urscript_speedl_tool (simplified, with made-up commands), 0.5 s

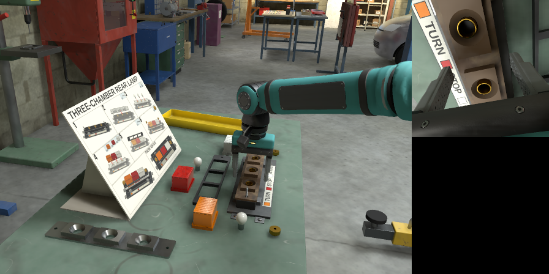R 140 498 918, 0 100 0, -97 0 22, 76. Camera 546, 1 39 92, 100 -3 0

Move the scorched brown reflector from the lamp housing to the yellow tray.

speedl(in_tool([0.001, -0.001, 0.001, 0.01, 0.00, 0.00]), a=5)
rq_move(216)
